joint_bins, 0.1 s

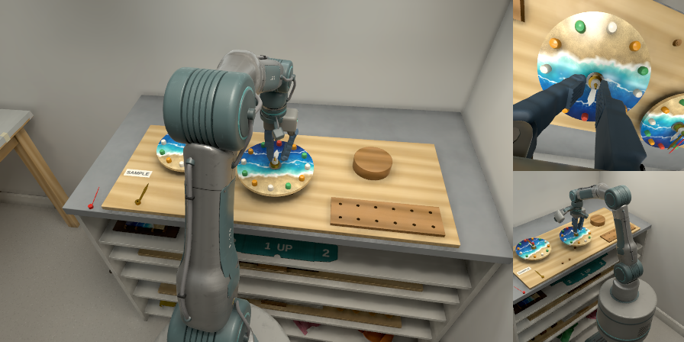R joints 4 16 102 2 62 -7, 529 -25 109, -1 3 -100, -4 100 3, 22. Torso joints 49. Base. Camera -201 -171 789, 68 19 -71, 21 -98 -5

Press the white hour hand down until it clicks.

128 128 128 128 128 128 62 128 128 128 128
